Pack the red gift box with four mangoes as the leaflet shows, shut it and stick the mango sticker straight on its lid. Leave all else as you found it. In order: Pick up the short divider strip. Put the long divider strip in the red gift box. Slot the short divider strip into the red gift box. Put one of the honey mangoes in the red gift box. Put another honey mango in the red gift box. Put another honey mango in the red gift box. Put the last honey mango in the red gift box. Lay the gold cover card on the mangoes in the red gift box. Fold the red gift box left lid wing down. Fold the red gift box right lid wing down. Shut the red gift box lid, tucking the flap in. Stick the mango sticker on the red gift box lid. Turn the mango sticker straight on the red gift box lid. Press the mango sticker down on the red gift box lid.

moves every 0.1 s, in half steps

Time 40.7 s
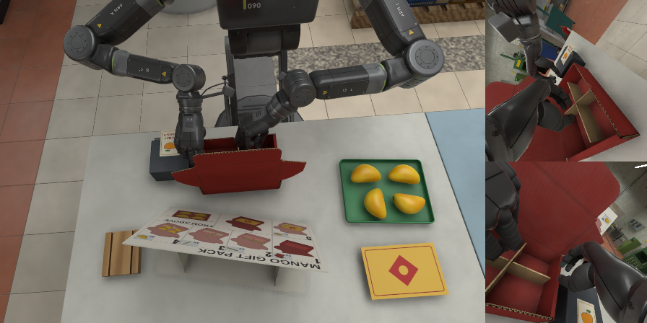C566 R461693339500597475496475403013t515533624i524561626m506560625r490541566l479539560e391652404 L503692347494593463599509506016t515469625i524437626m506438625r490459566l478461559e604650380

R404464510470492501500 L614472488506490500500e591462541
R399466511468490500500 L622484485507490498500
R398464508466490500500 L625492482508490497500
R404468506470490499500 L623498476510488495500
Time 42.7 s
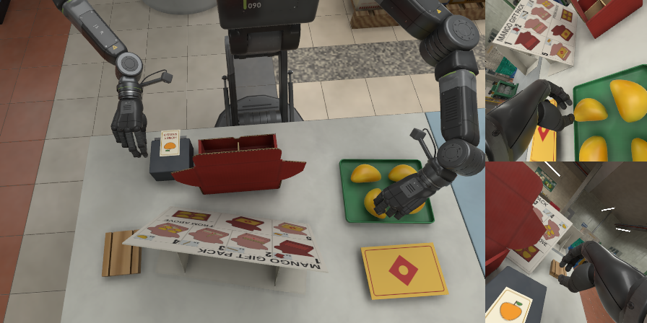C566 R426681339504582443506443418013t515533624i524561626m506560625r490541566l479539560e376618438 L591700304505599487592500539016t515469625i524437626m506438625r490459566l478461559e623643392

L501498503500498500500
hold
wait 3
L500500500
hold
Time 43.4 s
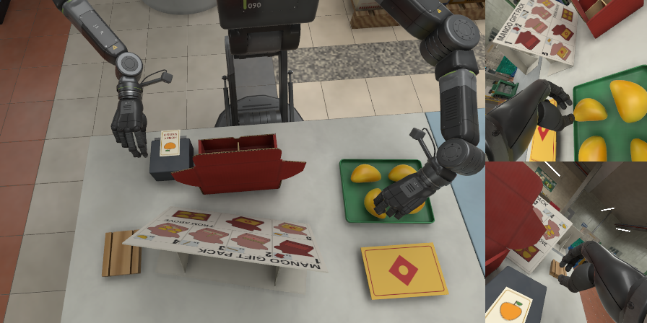C566 R426681339504582443506443418013t515533624i524561626m506561625r490541566l479539560e376618438 L591700304505599487592500540016t515469625i524437626m506438625r490459566l478461559e624643392

hold
hold
Lt500505500i500496500m500495500
Lt500511500i500490500m500489500
L501502503t500515500i500485500m500485500
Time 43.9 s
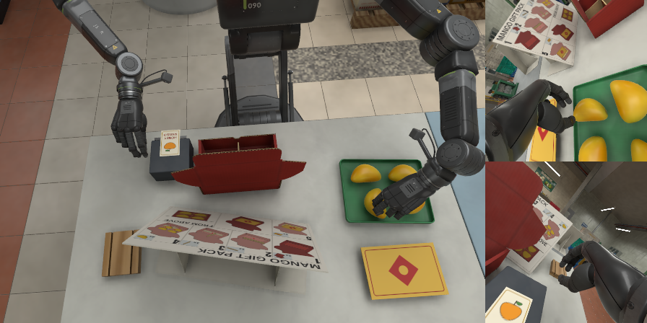C566 R426681339504582443506443418013t515533624i524561626m506561625r490541566l479539560e376618438 L591701304505599487592500540030t515476625i524431626m506430625r490459566l478461559e623643392

L501504503t500517500i500483500m500483500
L501504503t500516500i500484500m500485500
L499504502
L499506504500498500500
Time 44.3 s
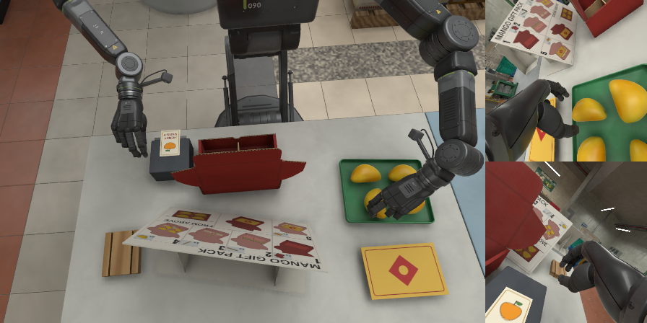C566 R426681339504582443506443418013t515533624i524561626m506561625r490541566l479539560e376618438 L591702304505599487592500540065t515493625i524413626m506413625r490460566l478461559e624644392

L499506504
L501506503
L501506503
L501506503
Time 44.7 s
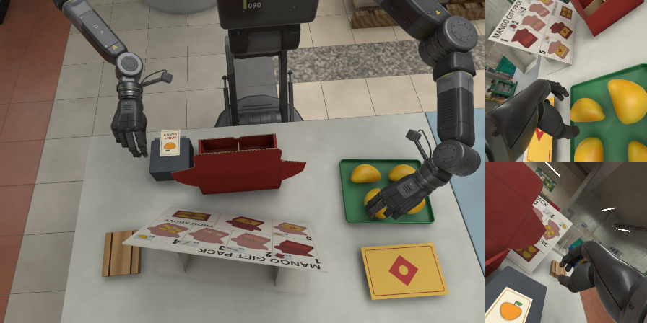C566 R426681339504582443506443418013t515533624i524561626m506561625r490541566l479539560e376618438 L591704305505599487591500540067t515495625i524412626m506413625r490460566l478461559e624645393

L500506504498498499500
L500504504
L501504503
L499506502
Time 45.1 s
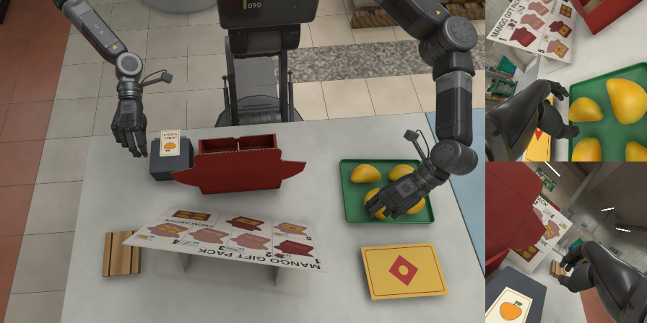C566 R426681339504582443506443418013t515533624i524561626m506561625r490541566l479539560e376618438 L591705305506599487591500541067t515495625i524412626m506413625r490460566l478461559e624645393

L499510502
L499514502
L501520503e497502497
L499524502
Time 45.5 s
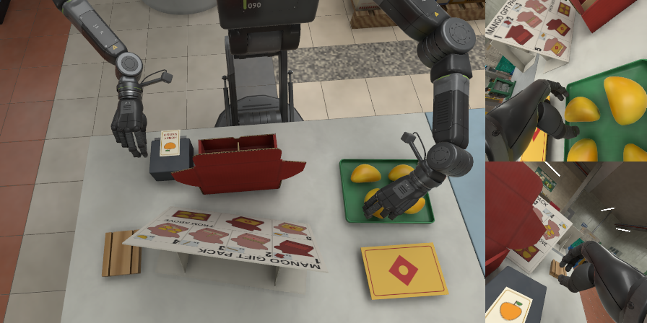C566 R426681339504582443506443418013t515533624i524561626m506561625r490541566l479539560e376618438 L591709305506599487591500541067t515495625i524412626m506413625r490460566l478461559e624646393

L501524503
L501520503
L502512501
hold
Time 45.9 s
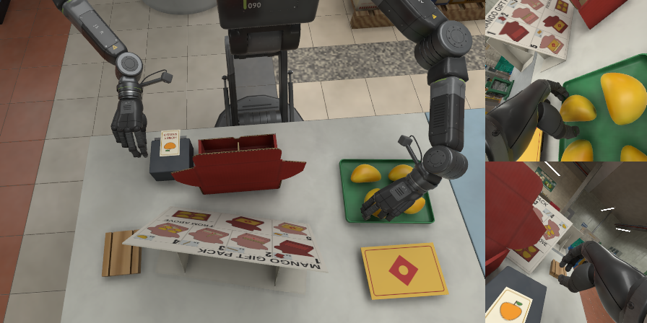C566 R426681339504582443506443418013t515533624i524561626m506561625r490541566l479539560e376618438 L591712305506599487591500541067t515495625i524412626m506413625r490459566l478461559e623648393

hold
hold
Lt500497500i500503500m500505500
hold
Lt500497500i500503500m500505500
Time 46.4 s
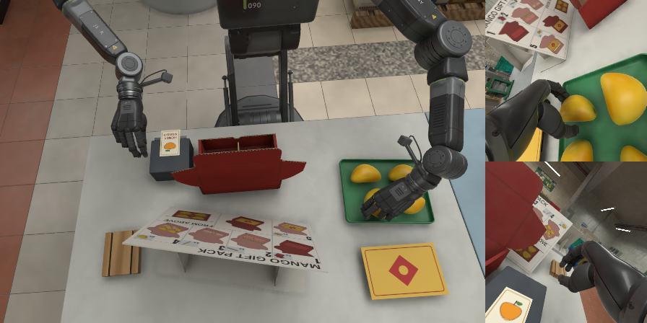C566 R426681339504582443506443418013t515533624i524561626m506561625r490541566l479539560e376618438 L591713305506599487591500541061t515492625i524415626m506417625r490460566l478461559e623648393

Lt500497500i500503500m500505500
Lt500497500i500503500m500505500
Lt500497500i500504500m500505500
Lt500497500i500504500m500505500
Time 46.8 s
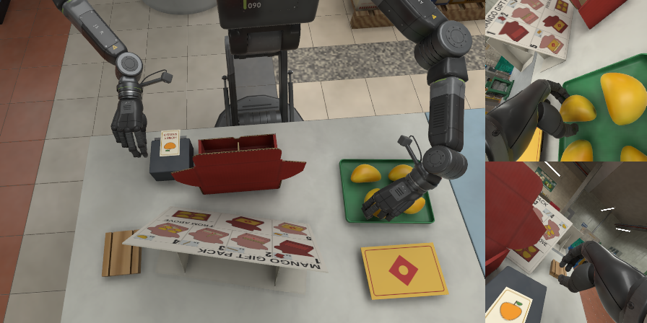C566 R426681339504582443506443418013t515533624i524561626m506561625r490541566l479539560e376618438 L591713305506599487591500541053t515489625i524418626m506423625r490459566l478461559e623648393

Lt500497500i500504500m500505500
Lt500496500i500505500m500505500
Lt500496500i500506500m500505500
Lt500496500i500506500m501505500
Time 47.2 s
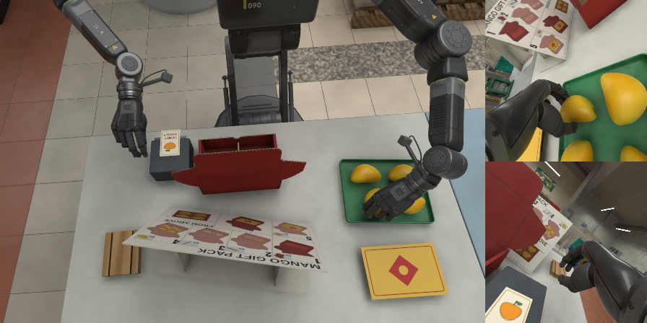C566 R426681339504582443506443418013t515533624i524561626m506561625r490541566l479539560e376618438 L591713305506599487591500541044t515486625i524423626m506429625r490460566l478461559e623648393

Lt500500499i500500499m501505500
L502500501m500505500
Lt500494499i500505499m500502499
Lt501485498i499509499m499504498r500500498l501500498
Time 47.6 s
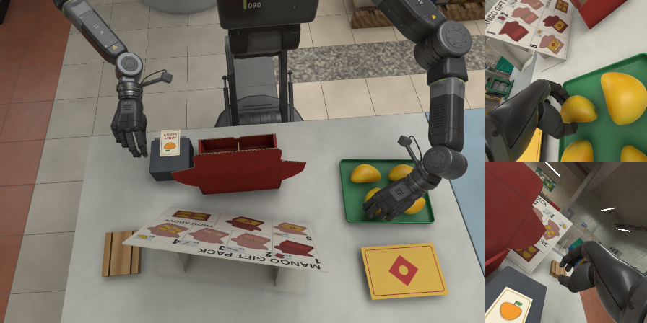C566 R426681339504582443506443418013t515533624i524561626m506561625r490541566l479539560e376618438 L591713305506599487591500541042t515486624i524425625m506432625r490460566l478461559e623648393

Lt501478497i499512499m500507497r500500497
L499494502t502478496i499511498m500508497l501499497
L499488502i499512498m500509497r500500497
L499474502i499513498r500500497l501500498
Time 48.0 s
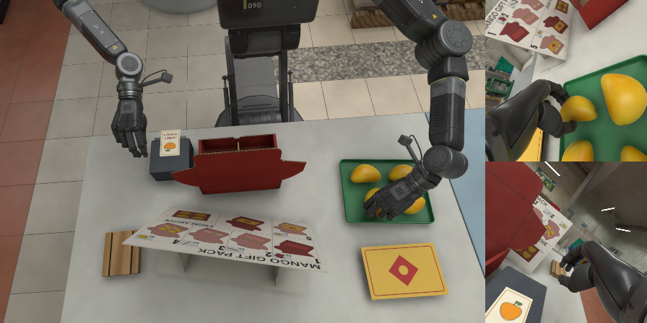C566 R426682339504582443506443418013t515533624i524561626m506561625r490541566l479539560e376618438 L590711306506599487591500541038t515482624i524426625m506433625r490459562l479460556e623648393

L496460505l500500498
L484448513498506499500t502480496r500500497l500500498
L469440525497512501500
L451438539495518502500r500499497l500499498
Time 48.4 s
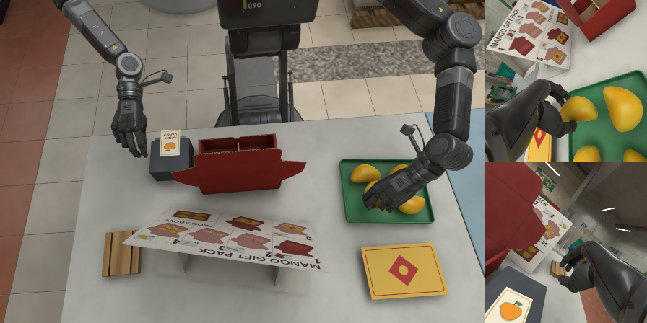C566 R426681339504582443506443418013t515533624i524561626m506561625r490541566l479539560e376618438 L587702308505599485593501537037t515482624i524427626m506434625r490460559l479460554e626644395

L433444551493522502500
L422460564491526501500e524484522
L414472572490526503500r500499498l500499498e522488521
L412484573490524503500e515496517
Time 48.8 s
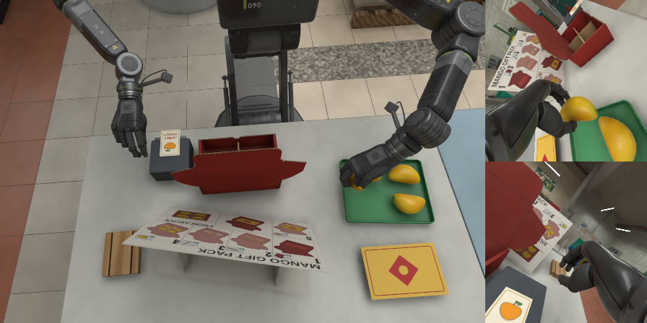C566 R426682339504582443506443418013t515533624i524561626m506561625r490541566l479539560e376618438 L568693322501597477598504518037t515482624i524427626m506434625r490458557l478459551e632641400

L410494573490524503500e507504509
L406498571492524505500e499508502
L403500568493524506500
L399496557495524509500
